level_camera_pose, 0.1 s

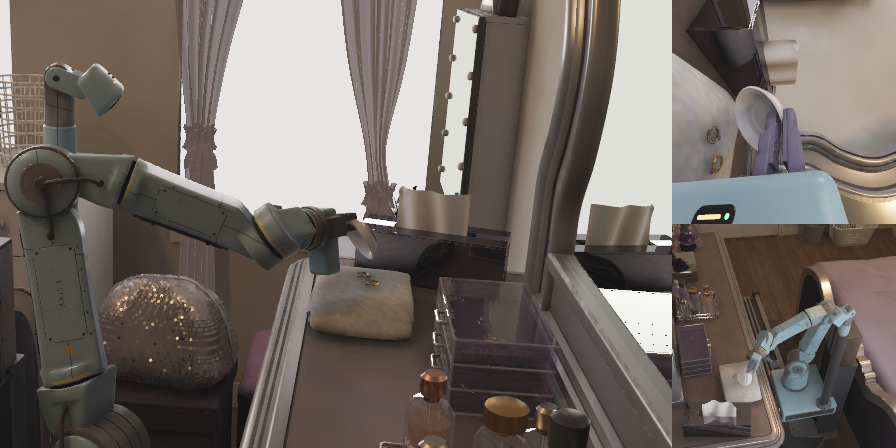R 47 392 1399, 64 5 77, -13 -98 17, 5. Base. Camera 537, 2 27 96, 100 -6 0
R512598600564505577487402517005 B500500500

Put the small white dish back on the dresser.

R513595598564509576501401511000
